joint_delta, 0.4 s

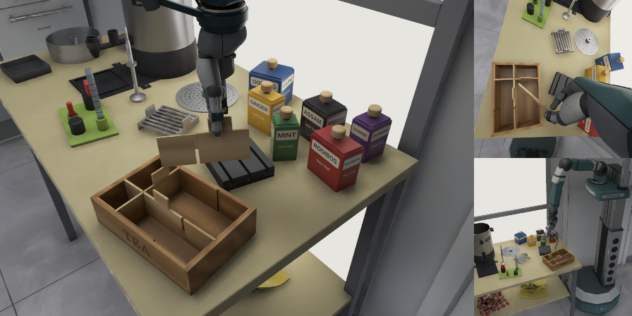R joints -19 69 100 11 44, 449 168 170, -55 25 -80, 73 -33 -60, 0, tips 15 43 123, 19 53 108, 6 44 68. Torso joints 935. Camera 37 368 473, 68 -39 -62, -50 -87 -1

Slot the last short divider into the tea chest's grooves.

R454508480515363500t503514494i501496499m500500500
